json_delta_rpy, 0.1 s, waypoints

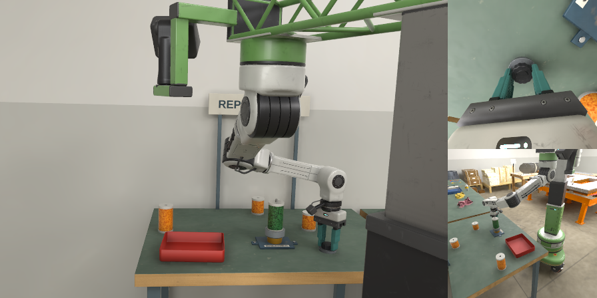R 557 -429 872, 0 0 -100, 97 22 0, 40. Base. Camera -386 524 1376, 86 -49 -15, -49 -87 3

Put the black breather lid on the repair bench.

{"arm": {"position": {"x": -0.2, "y": 0.3, "z": 0.3}, "rotation": {"roll": 0.1, "pitch": 0.0, "yaw": 0.2}, "grip": 0.64}, "base": {"forward": 0.6, "left": 0.0, "turn_left": 0.0}}
